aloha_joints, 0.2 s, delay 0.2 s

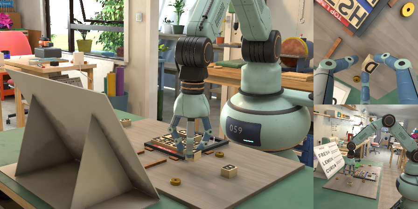R joints -13 37 93 -2 43 -85, 516 124 68, 0 0 -100, -17 99 0, 38, tips 0 -26 145, 25 13 146, -25 13 146. Torso joints 290. Base. Camera 1264 735 412, -69 -68 -23, -70 71 2
[-0.230, 0.640, 1.625, -0.043, 0.756, -1.482, 0.27, 0.000, -0.026, 0.145, 0.025, 0.013, 0.146, -0.025, 0.013, 0.146, 0.290, 0.000, 0.000, 0.000]

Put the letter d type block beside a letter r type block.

[-0.215, 0.546, 1.768, -0.033, 0.708, -0.797, 0.16, 0.000, -0.026, 0.145, 0.022, 0.013, 0.145, -0.023, 0.013, 0.145, 0.290, 0.000, 0.000, 0.000]
